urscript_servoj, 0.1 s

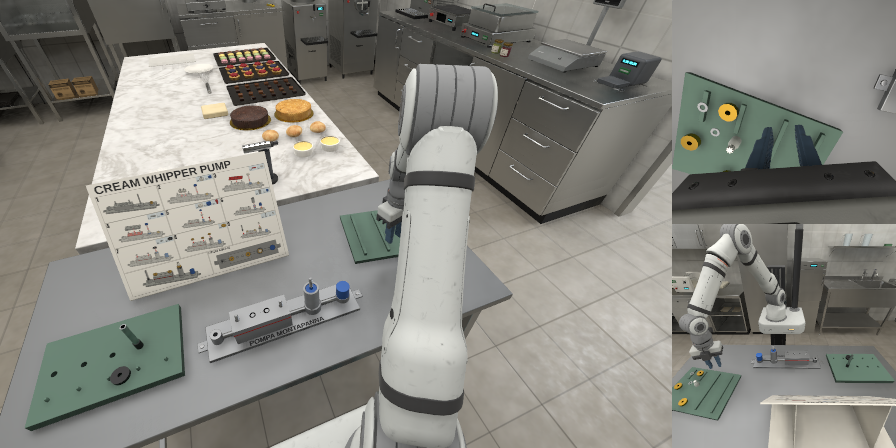R joints 29 35 103 0 42 -47, 528 -263 81, 0 0 -100, -29 96 0, 28. Torso joints 578. Base. Camera 1 119 715, 68 -27 -68, -37 -93 0
servoj([0.5133, 0.6134, 1.7944, 0.0018, 0.7361, -0.8127])
rq_move(191)
set_torso([0.578])
set_base([0.000, 0.000, 0.0000])

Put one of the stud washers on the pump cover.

servoj([0.5338, 0.6405, 1.7452, 0.0040, 0.7496, -1.0005])
